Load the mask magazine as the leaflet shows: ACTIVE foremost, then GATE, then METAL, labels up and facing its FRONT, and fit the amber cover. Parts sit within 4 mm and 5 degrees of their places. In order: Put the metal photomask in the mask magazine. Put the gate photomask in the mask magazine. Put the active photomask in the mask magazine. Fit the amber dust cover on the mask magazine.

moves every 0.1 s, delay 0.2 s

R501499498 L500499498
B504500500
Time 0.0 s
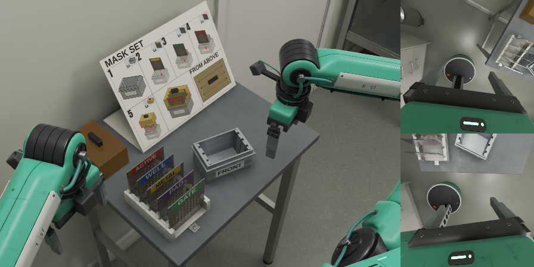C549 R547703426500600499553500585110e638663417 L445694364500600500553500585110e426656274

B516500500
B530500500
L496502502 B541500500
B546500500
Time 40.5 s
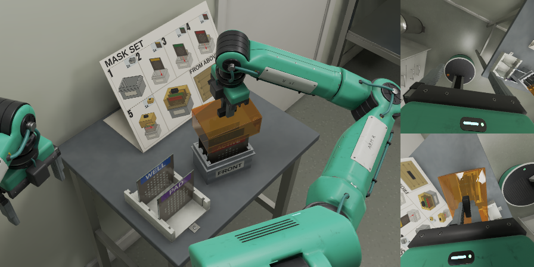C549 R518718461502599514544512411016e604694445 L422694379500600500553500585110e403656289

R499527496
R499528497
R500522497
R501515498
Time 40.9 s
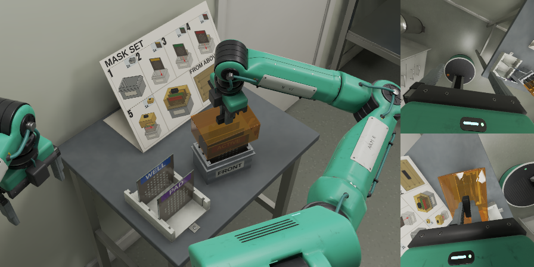C549 R517725460502599514544512411016e606695444 L422694379500600500553500585110e403656289

R500510499
R501507500
R502504503
R503503505
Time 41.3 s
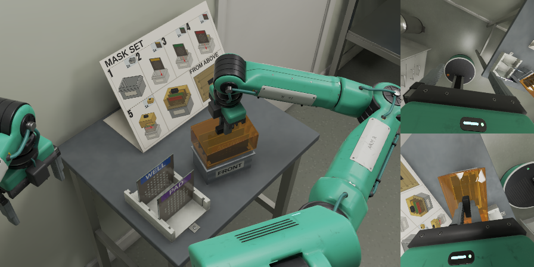C549 R517734460502599514544512411016e608695443 L422694379500600500553500585110e403656289

R502504506497500501500
R501505506495500501500
R501505505494500500500
R501505504494500500500
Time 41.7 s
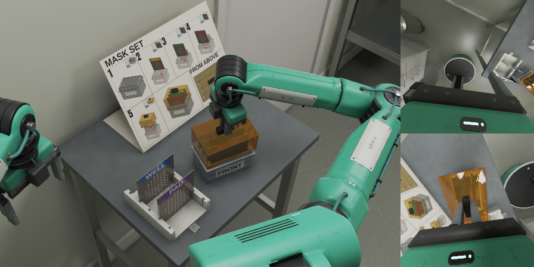C549 R518736462501599512544510411016e609696443 L422694379500600500553500585110e403656289

R501505502495500500500
R501504500496500500500
R500502499
R500501498
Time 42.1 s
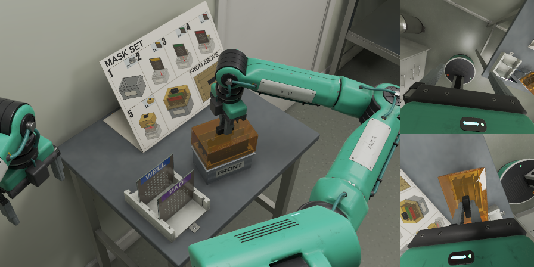C549 R518739464499600502544502410016e609696443 L422694379500600500553500585110e403656289

R500500497
hold
hold
hold
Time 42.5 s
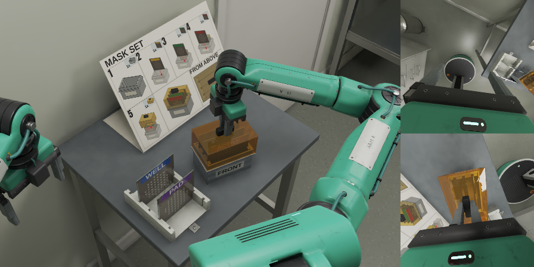C549 R518740464500600500544500410016e608696443 L422694379500600500553500585110e403656289

R500500499500500500524
hold
hold
hold
R501493498
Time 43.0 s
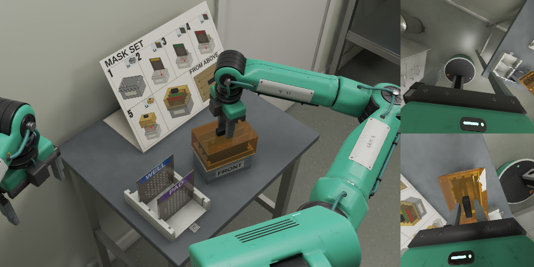C549 R518741464500600500544500410040e608696443 L422694379500600500553500585110e403656289

R501484498
R502472498500500501520
R505461498
R514456499
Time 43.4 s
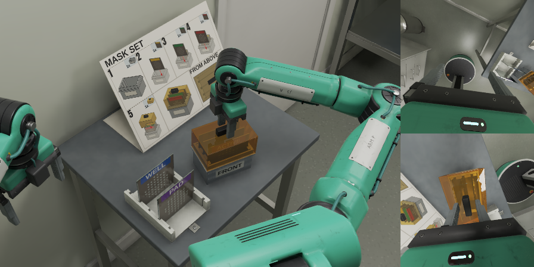C549 R518738464500600500544500410040e608695443 L422694379500600500553500585110e403656289

R526457499e507504496
R529465499e509507494 Le500503502
R524477498
R518486498500500499500
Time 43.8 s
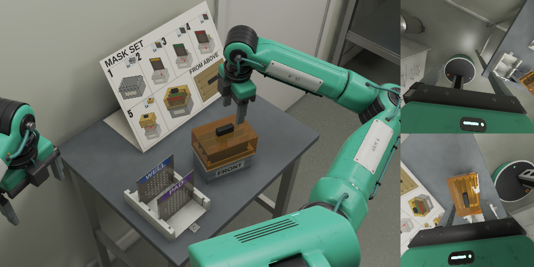C549 R524721465499600500544500410060e610696442 L422694379500600500553500585110e403656289

R517490498
R516489499
R516488499
R516488498
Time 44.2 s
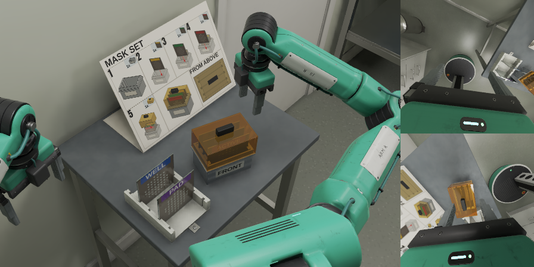C549 R533714465500600500544500410060e613698439 L422694379500600500553500585110e403657289

R512491498
hold
hold
hold
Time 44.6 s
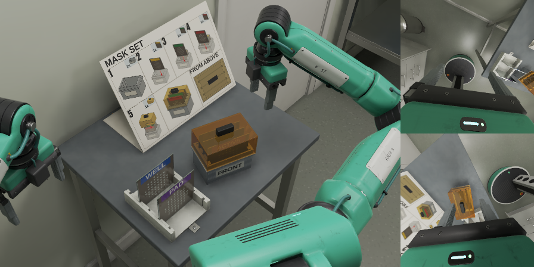C549 R539709465500600500544500410060e617695436 L422694379500600500553500585110e403657289

hold
R501499498
hold
hold
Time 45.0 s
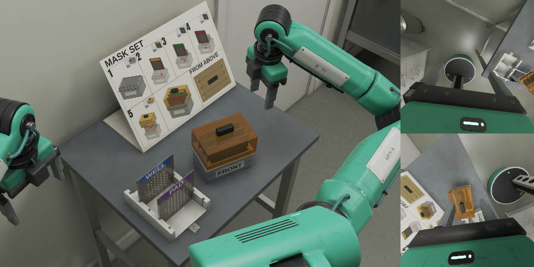C549 R539709465500600500544500410060e617695436 L422694379500600500553500585110e403657289

hold
hold
hold
hold
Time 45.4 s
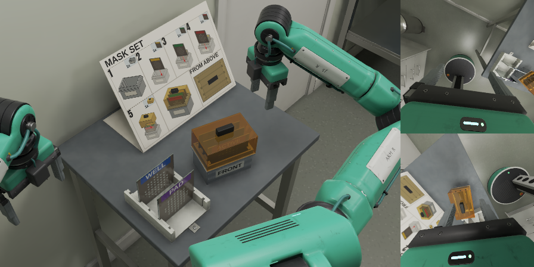C549 R539709465500600500544500410060e618695436 L422694379500600500553500585110e403657289

hold
hold
hold
hold
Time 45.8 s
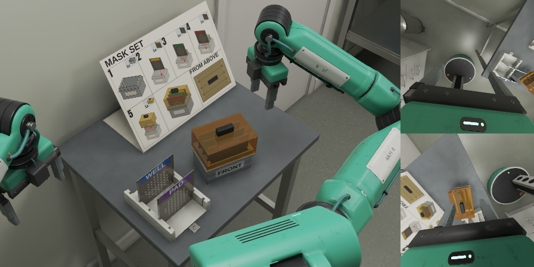C549 R539709465500600500544500410060e618695436 L422694379500600500553500585110e403657289

done
